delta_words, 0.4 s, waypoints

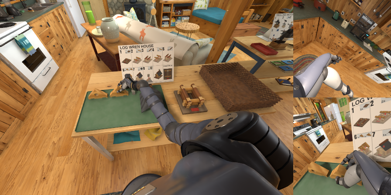R -206 548 556, -80 59 -10, -13 0 99, 26, tips 15 18 124, 15 76 126, 6 43 74, -10 40 66, -22 39 59. L -579 115 17, -46 45 76, 74 -28 61, 96, tips 15 12 123, 21 -106 124, 4 -106 125, -13 -107 122, -28 -104 102. Base. Head -36 48. Camera 622, -1 76 65, 100 1 0

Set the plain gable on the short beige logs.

R left 1 up 1 near 2 tipaway 0t500500500i500499500m500500500r500500500l500500500 L right 0 tipaway 0 B500500500
